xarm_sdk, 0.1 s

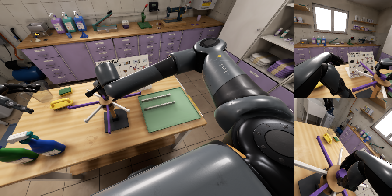R 539 65 283, 0 0 -100, 90 44 0, 22, tips 16 26 123, 25 65 125, 6 65 124, -13 42 57. L 539 331 378, 7 -69 -72, -99 7 -16, 96, tips 17 13 122, 29 -106 123, 6 -107 125, -18 -107 121. Base. Head -20 52. Camera 121 -28 718, 58 -21 -78, -34 -94 0
right.set_servo_cartesian([539.2, 65.4, 283.2, -179.9, 0.0, 116.1])
right.set_gripper_position(198)
right.move_thumb(15.5, 26.0, 123.3)
right.move_index(25.1, 64.9, 124.7)
right.move_middle(5.6, 64.8, 124.2)
right.move_ring(-13.5, 42.1, 56.8)
left.set_servo_cartesian([538.6, 331.5, 378.3, -167.8, -42.6, -102.3])
left.set_gripper_position(850)
left.move_thumb(16.9, 12.6, 122.0)
left.move_index(29.1, -106.0, 123.5)
left.move_middle(5.6, -106.9, 124.6)
left.move_ring(-18.0, -107.0, 121.0)
base.move(0.0, 0.0, 0.0)
head.move(-20.0, 51.6)

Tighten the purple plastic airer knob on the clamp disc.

right.set_servo_cartesian([539.1, 68.0, 283.2, -180.1, 0.1, 90.1])
right.set_gripper_position(66)
right.move_thumb(22.2, 60.1, 110.2)
right.move_index(23.2, 46.1, 117.8)
right.move_middle(5.6, 49.1, 117.3)
right.move_ring(-13.4, 42.5, 56.4)
left.set_servo_cartesian([538.6, 333.2, 378.0, -167.8, -42.7, -102.3])
base.move(0.2, 0.0, 0.0)
